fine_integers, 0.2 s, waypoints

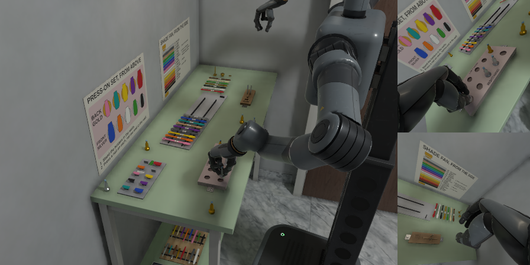R 437 -423 353, -1 0 -100, 97 -25 0, 22, tips 17 28 124, 25 66 125, 6 66 124, -13 40 66. L 329 267 60, -1 0 -100, -98 20 0, 2, tips 17 -37 123, 24 -56 125, 6 -56 125, -14 -42 57. Base. Camera -5 1107 790, 38 -75 -54, -89 -45 0
43658,-42338,35264,-24850,-19191,82,2159,1684,2776,12358,2522,6580,12473,560,6591,12408,-1312,4034,6627,32901,26736,5951,19838,-24279,-4,225,1690,-3727,12309,2427,-5574,12459,560,-5631,12454,-1351,-4248,5697,0,0,0

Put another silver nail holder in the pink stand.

43653,-42330,35269,-24852,-19191,82,2186,1695,2694,12358,2528,6584,12472,560,6597,12405,-1329,4032,6637,32934,26591,5842,20040,-24529,535,0,1769,-4627,12014,2427,-5165,12328,560,-5089,12214,-1328,-4168,5742,1,0,-2
